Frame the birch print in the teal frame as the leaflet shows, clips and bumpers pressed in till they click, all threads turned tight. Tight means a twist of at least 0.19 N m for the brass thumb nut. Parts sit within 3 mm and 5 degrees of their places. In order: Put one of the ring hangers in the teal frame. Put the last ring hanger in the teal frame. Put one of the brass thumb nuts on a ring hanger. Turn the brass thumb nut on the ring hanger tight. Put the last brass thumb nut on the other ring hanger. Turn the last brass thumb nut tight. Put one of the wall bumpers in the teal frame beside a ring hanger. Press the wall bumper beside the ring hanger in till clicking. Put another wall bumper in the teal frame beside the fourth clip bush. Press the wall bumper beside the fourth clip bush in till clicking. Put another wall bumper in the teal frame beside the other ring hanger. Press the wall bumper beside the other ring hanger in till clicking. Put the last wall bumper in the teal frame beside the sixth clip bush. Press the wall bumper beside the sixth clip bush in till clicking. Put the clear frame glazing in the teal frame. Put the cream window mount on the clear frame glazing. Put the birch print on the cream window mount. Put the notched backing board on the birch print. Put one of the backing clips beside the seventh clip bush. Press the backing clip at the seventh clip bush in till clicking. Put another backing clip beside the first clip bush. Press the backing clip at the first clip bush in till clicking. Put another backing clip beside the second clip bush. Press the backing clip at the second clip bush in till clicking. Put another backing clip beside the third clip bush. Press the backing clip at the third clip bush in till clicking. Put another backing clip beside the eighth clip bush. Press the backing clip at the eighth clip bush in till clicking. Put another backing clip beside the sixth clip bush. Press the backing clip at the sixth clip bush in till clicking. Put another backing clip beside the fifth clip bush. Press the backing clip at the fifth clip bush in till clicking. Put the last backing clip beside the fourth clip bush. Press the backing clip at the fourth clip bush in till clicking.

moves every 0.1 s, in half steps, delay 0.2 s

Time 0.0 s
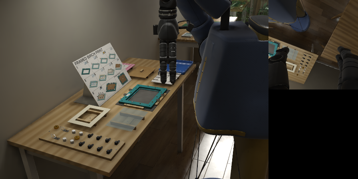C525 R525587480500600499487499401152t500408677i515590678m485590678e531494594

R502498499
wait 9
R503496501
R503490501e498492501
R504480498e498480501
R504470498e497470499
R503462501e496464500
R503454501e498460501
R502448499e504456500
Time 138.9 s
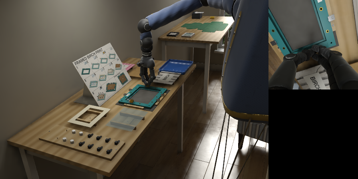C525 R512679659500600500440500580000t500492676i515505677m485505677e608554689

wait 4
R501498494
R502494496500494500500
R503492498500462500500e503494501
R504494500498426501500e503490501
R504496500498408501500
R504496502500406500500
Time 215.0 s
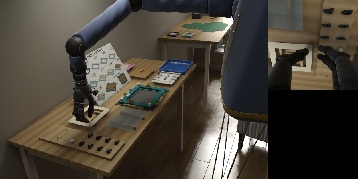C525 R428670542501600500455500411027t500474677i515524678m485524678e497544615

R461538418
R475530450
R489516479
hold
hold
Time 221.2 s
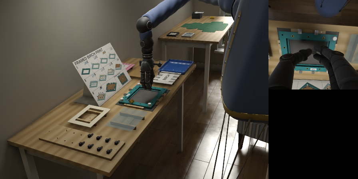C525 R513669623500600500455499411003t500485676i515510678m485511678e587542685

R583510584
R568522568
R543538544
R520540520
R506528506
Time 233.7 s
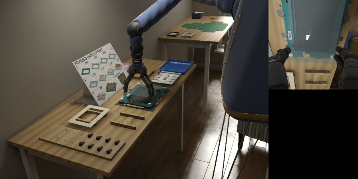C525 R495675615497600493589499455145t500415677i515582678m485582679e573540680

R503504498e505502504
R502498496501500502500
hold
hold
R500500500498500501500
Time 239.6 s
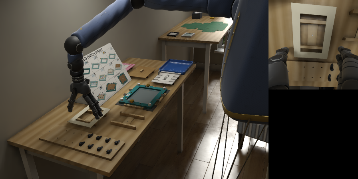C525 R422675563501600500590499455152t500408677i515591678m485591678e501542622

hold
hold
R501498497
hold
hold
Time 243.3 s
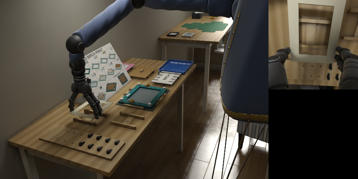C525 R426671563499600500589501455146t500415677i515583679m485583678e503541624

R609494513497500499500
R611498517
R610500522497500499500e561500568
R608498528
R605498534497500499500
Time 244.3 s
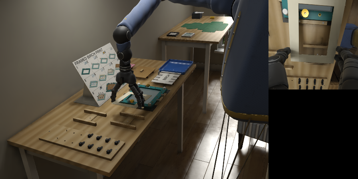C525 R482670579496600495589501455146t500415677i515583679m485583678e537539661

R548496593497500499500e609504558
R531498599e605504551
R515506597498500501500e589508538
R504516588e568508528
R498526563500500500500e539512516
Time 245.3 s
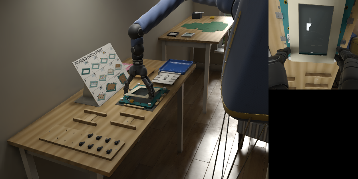C525 R495677617496600492589500455146t500415677i515583679m485583678e575543682

hold
hold
hold
R500496496
hold
hold
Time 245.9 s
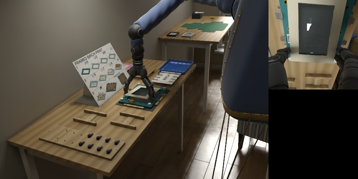C525 R495678617496600492589500455146t500415677i515583678m485583678e575543682

hold
R504502500498500501500
R507506503497500502500
R504508502
R503506501
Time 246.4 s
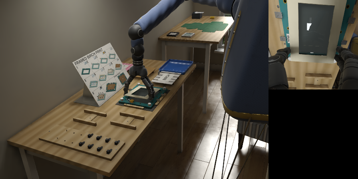C525 R495678617496600491589500455146t500415677i515583678m485583678e576543682

R502504499
R503502498
R503502498
R502502499
R502502499
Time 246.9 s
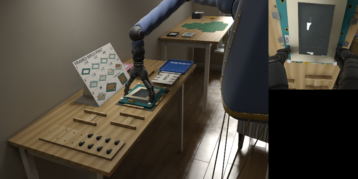C525 R496681617495599491589500455146t500415677i515583678m485583678e577545682

R502502499
R503500501
R504496502
R504496502
R504496502
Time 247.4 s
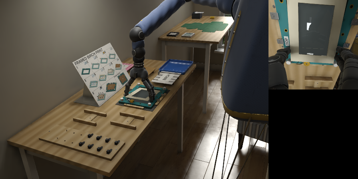C525 R496682618495599491589500455146t500415677i515583678m485583678e577545682

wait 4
R502498496
hold
hold
hold
Rt500504501i500497501m500496501
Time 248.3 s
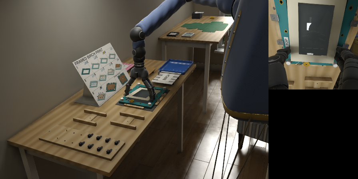C525 R497682619495599491589500455146t500414677i515583678m485583678e578545683

Rt500499500i500500501m500500501
Rt500499500i500502500m500502500
Rt500498500i500503500m500503500
Rt500497500i500504500m500504500
Rt500496500i500504500m500504500
Rm500503500
Ri500501500
R501494497
R501488497
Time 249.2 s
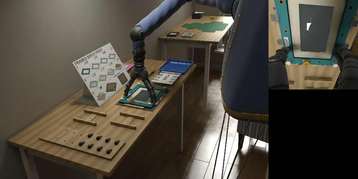C525 R497682619495599491589500455152t500409677i515589678m485590678e578545683

R502480499
R502476499
R501474497
R502478496
R502484496
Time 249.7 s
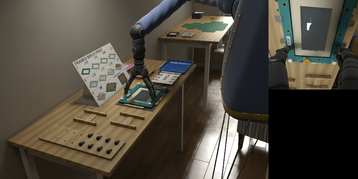C525 R497678619495599491589500455152t500409677i515590678m485590678e579544683

hold
hold
R502498499
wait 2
R502484499t500504500i500496500m500496500
R504470502t500512500i500488500m500488500e511484502
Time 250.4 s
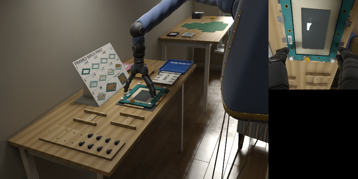C525 R497676619495599491589500455152t500409677i515590678m485590678e580543683

R508456512t500512500i500488500m500488500
R511450521502498499500t500510500i500489500m500489500
R517464537t500507500i500489500m500489500
R522486552502500499500t500506500i500489500m500489500
R527496568t500506500i500489500m500489500
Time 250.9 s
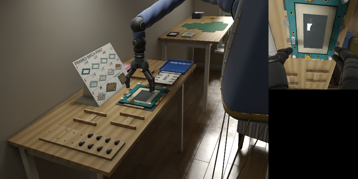C525 R498668622495599491589500455132t500422677i515576678m485576678e585539684

R532496575503500498500t500506500i500489500m500489500e561502513
R535498580t500507500i500489500m500489500e559504510
R533496581503500498500t500508500i500489500m500489500e561506510
R534496583503500498500t500509500i500488500m500489500e558510508
R534496583504500500500t500509500i500488500m500488500e553510504
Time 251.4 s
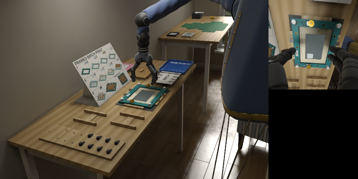C525 R505666641496600492590500456105t500432677i515559678m485559678e600540687

R534498583504500500500t500509500i500488500m500488500e553508504
R534498583504500500500t500509500i500488500m500488500
R537496583505500497500t500509500i500488500m500488500
R535496584t500510500i500488500m500488500
R533496584504500500500t500511500i500487500m500487500
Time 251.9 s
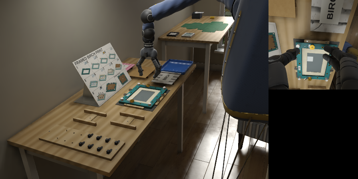C525 R515666664497600495590500456074t500445677i515542678m485542678e616542689

R534498583504500500500t500512500i500487500m500487500
R536498581504500500500t500513500i500494500m500494500
R535496580505500497500t500513499i500495499m500495499
R532496575t500513500i500498500m500497500e515498497
R527496568504500500500t500502499i500497499m500497499
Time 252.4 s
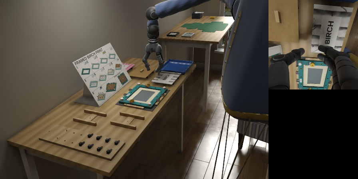C525 R525666688498600497590500456040t500462677i515524678m485525678e628546689

R521496555t500503499i500495499m500495499
R518502539i500499500m500499500
R511516524t500506499i500499500m500498500
R506528513t500508498i500498499m500497499
R505526504502500499500t500501500i500502500m500501500
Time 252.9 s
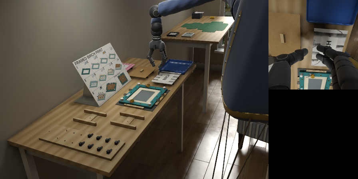C525 R531667706499600499590500456025t500472676i515520677m485520677e633546689

R502516499i500501500m500501500
R502506496t500500501i500499500m500499500
Rt500499501i500501501m500501501
Rt500502500i500499500m500499500
Rt500501501i500502501m500502501
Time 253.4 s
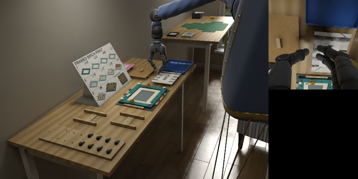C525 R532673708500600499590500456022t500476676i515520677m485520677e632547689

R501498497m500502500
R501508497502502499500
R503518498i500501500
R503518498
R503516498
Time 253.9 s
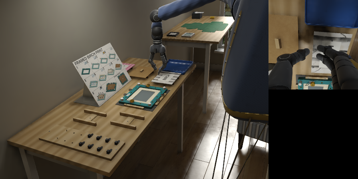C525 R532675708501600500589500455022t500477677i515521678m485521678e631547689

R503512498
R502506496
R501500497
hold
hold
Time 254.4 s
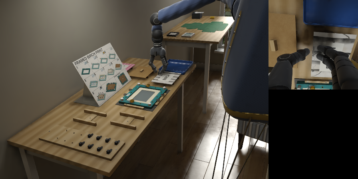C525 R533679708501600500589500455022t500477677i515522678m485522678e630548689

Rt500505500i500496500m500496500
Rt500506500i500495500
Rt500506500i500495500m500496500
Rt500506500i500495500m500495500
Rt500506500i500495500
Rt500506500i500495500m500495500
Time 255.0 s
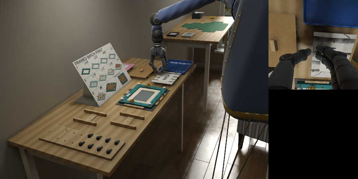C525 R533679708501600500589500455012t500483677i515517678m485518678e630548689

Rt500506500i500495500m500495500
Ri500494500m500495500
Rt500501499i500499499m500499500
Rt500507496i500495497m500496498
Rt500514493i500490495m500491496
Rt500519491i500486494m500487494
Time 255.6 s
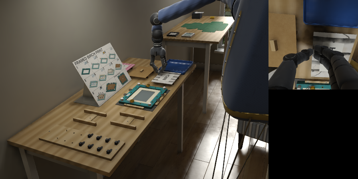C525 R533679708501600500589500455000t500489677i515512679m485512678e630548689

Rt500517492
R502492496
R502488496
R501484497
R501478497
R501458497
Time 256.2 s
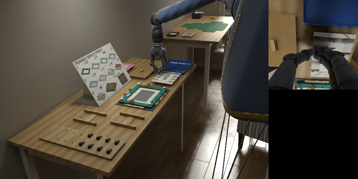C525 R533678708501600500589500455000t500492676i515511678m485511678e630548689

R498440494
R490436480
R480446465
R464466445
R451484427500502500500
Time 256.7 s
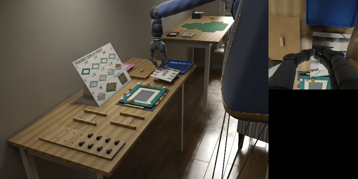C525 R532667706500600500589500455000t500492676i515511678m485511678e633547689

R444496417
R444498413
R441496412
R444496413497502499500e427484497
R442496411
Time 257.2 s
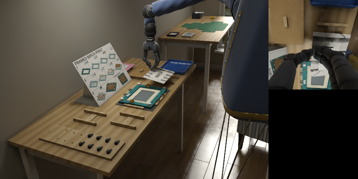C525 R518663687500600501589501454000t500492676i515511678m485511678e621544689

R441496412
R442498411500502500500
R443500413e418492487
R448508419e421494484
R454516429
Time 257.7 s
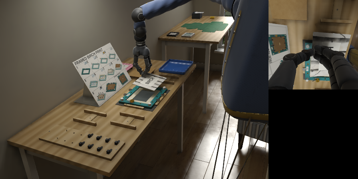C525 R502663664500600501588500453000t500492676i515511678m485511678e600541688

R469526449
R483530470
R494524487
R500512496
hold
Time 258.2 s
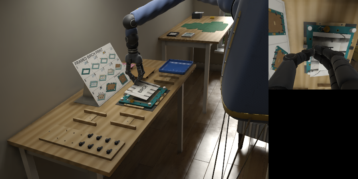C525 R491669648501600501588500453000t500492676i515511678m485511678e583542684

hold
hold
hold
R505504497498498501500
R508508497498494501500
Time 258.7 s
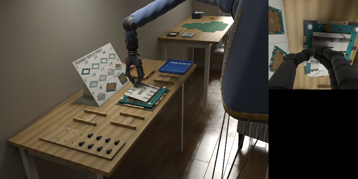C525 R490671648500600500588500453000t500492676i515511678m485511678e582543684

R506508498
R502504496
R501504494
R500504496
R502506499
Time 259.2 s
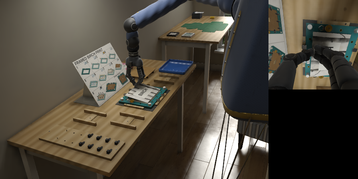C525 R491674648500600500589500455000t500492676i515511678m485511678e583544684

R503506501
R503508498
R502510496
R501510497
R501510497
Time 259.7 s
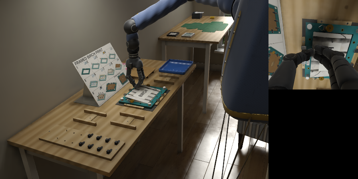C525 R491676648500600500589500455000t500492676i515512678m485511678e583545684

R501508497
R502508499
R502508499
R502506496
R502502496e493498497
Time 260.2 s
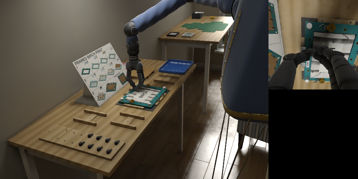C525 R491680648500600499589500455000t500492676i515511678m485511677e582546684

R502502496
R503502498502500499500
hold
hold
R503484498
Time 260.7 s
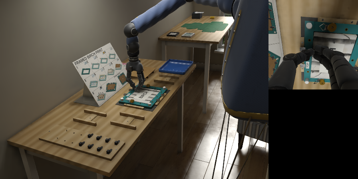C525 R491681648500600500589500455000t500492676i515511678m485511677e581546683

R503468498
R502462499
R501466497
R501472497
R501480497
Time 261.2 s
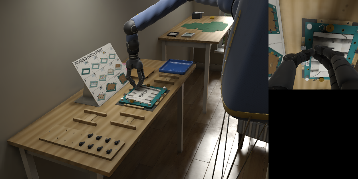C525 R491676648500600500589500455000t500492676i515511678m485511677e582544684

R501488497
hold
hold
R500504496502498499500
R498510494502496499500
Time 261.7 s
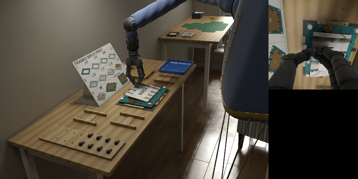C525 R491672648500600500589500455000t500492676i515511678m485511678e583543684

R500510493t500515493i500486494m500487494
R502506496
R502504499
R503504501
R502506499
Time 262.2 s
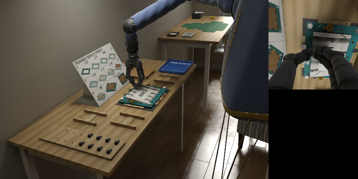C525 R491675647501600501590500457000t500492676i515511678m485511677e581544684

R501508497
R501510497
R501510497
R502508496
R502506496
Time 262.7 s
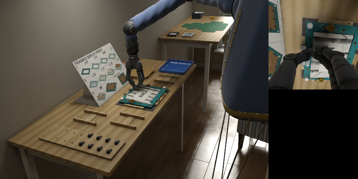C525 R491678647501600501590500457000t500492676i515511678m485511677e581545683

R502506496e493500497
R501506497
R501502497
R502502499
hold
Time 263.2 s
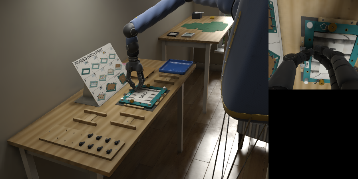C525 R491681647501600501590500457000t500491676i515511678m485511677e580546683

hold
R501486497
R501470497
R501462497
R503466498
R503474498
